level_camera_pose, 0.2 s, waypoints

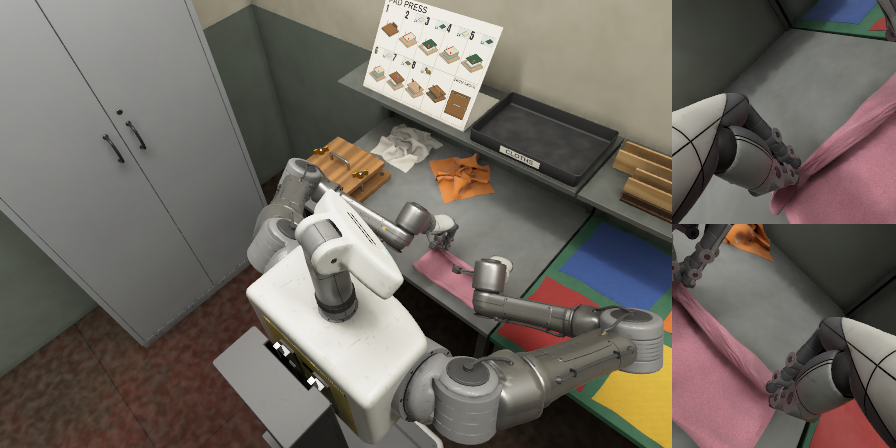R 294 1212 740, 0 100 0, 56 0 83, 0, tips 17 42 135, 27 52 135, 8 51 135, -11 47 60. L 181 1212 892, 0 100 0, -85 0 -53, 0, tips 17 -41 135, 26 -54 136, 7 -52 135, -11 -47 60. Base. Camera 2050, -10 76 64, 99 14 0
R573803435500600500556500583000t500500500i500500500m500500500r500500500 L545803473500600500415500447000t500500500i500500500m500500500r500500500 B500500500

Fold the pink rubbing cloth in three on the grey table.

R572806433500600500556500583000t503523491i496490496m497491495r500499500 L543806471500600500415500447000t503476491i496512495m500509495r500501500
